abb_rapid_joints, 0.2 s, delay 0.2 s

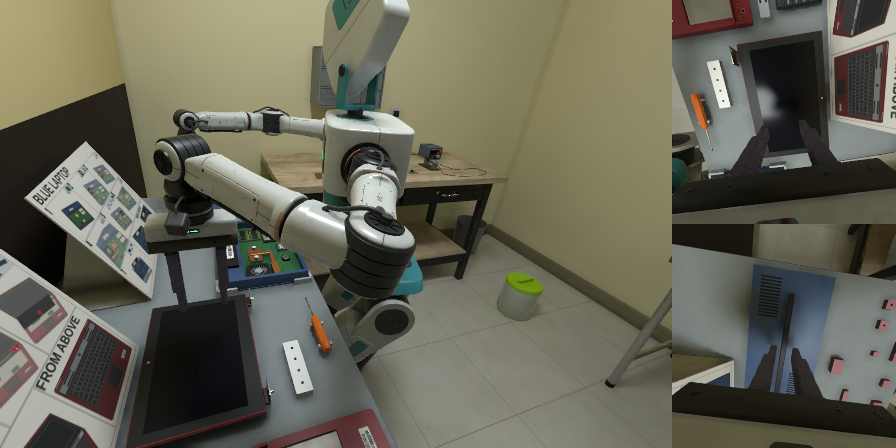R joints 89 27 -86 66 -93 93 -69, 580 -188 61, 0 0 -100, -95 -31 0, 27. L joints 98 86 -85 117 -84 101 -40, 351 411 118, -1 0 -100, 95 31 -1, 57. Torso joints 285. Base. Camera 165 865 512, -8 -89 -45, -100 4 9
T_ROB_R: MoveAbsJ [88.6,26.7,-85.5,66.0,-92.6,93.0,-69.0], vmax, fine, tool0;
T_ROB_R: g_MoveTo 27.5;
T_ROB_L: MoveAbsJ [97.7,85.5,-85.1,116.8,-83.6,101.4,-39.8], vmax, fine, tool0;
T_ROB_L: g_MoveTo 56.6;
Set_torso [285.3];
Set_base [0.0,0.0,0.0];

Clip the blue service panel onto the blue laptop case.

T_ROB_R: MoveAbsJ [88.3,26.6,-85.6,66.1,-92.7,92.7,-68.8], vmax, fine, tool0;
T_ROB_L: MoveAbsJ [97.7,85.4,-85.1,116.8,-83.8,101.6,-39.7], vmax, fine, tool0;
Set_base [0.0,0.1,0.0];
